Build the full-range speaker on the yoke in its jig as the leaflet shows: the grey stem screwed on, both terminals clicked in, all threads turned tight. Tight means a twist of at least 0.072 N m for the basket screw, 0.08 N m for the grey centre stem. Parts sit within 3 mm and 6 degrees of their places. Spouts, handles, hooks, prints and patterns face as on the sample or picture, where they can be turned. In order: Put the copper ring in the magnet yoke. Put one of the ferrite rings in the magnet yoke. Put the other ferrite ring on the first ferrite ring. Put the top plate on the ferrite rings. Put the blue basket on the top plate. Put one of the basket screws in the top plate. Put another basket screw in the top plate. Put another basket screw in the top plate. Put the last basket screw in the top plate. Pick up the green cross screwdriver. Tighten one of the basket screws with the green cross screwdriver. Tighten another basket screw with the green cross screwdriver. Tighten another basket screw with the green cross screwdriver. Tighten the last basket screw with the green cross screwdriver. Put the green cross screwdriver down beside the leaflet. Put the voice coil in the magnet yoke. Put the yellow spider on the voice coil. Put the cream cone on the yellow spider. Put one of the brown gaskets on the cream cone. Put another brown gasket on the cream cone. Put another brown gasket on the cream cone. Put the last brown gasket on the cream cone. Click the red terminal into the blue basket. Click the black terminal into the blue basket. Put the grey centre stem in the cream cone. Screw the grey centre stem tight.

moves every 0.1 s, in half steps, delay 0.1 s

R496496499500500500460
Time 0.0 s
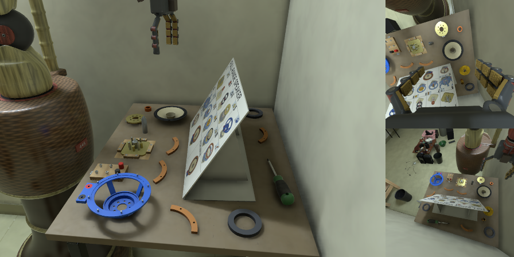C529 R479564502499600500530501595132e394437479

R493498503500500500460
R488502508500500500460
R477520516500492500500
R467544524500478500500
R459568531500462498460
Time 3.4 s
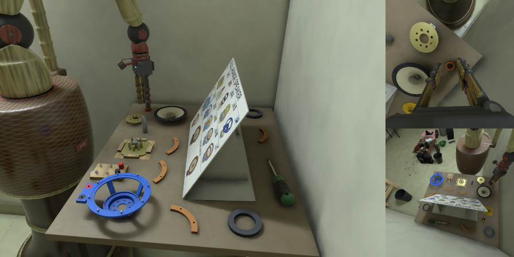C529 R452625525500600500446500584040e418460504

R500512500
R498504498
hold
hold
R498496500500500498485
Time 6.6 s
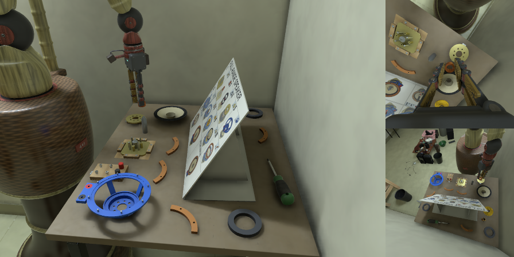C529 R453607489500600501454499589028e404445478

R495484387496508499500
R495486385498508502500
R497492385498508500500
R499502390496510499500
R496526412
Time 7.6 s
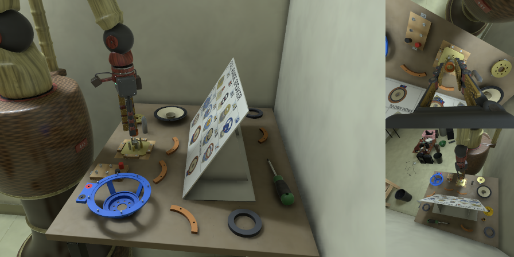C529 R452614450500600500462500593028e410450461

hold
hold
hold
R498502500
R497504504
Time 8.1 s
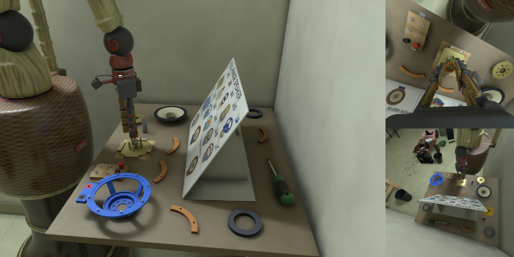C529 R452615451500600500462500593028e411450460

R497504504
R498502502
R498506500
R498510498
R498514498
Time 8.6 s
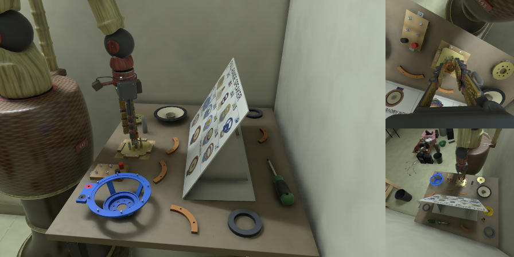C529 R452617451500600500462500593028e413452460

R496516499
R496516499
R498516500
R498512498
R498510500
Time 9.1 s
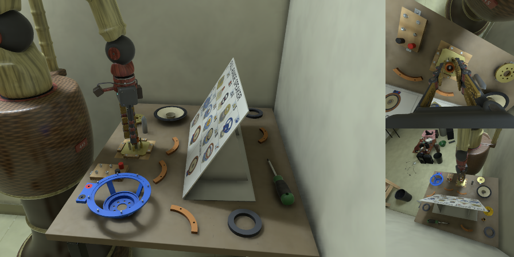C529 R452622451500600500462500593028e417455459

R498504500
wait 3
R496498497500500500510
R496498497500500500509
hold
hold
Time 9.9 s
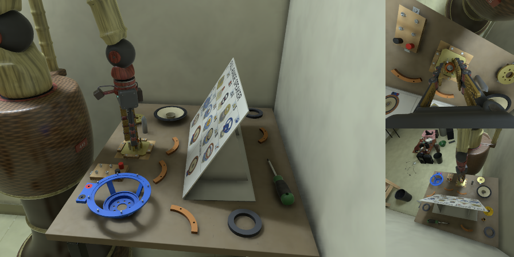C529 R452623451500600500462500593028e418455459

R498496500
hold
hold
hold
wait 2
R498484500
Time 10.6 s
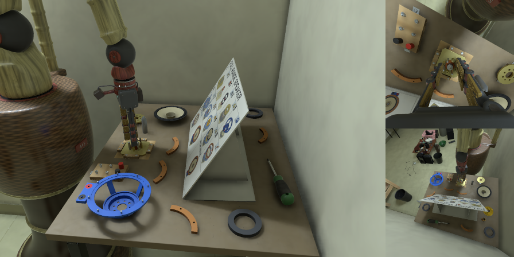C529 R452623451500600500462500593038e418455459

R498470498
R502454490
R506448477500500500540
R520452447500504500540
R534466417500508500540
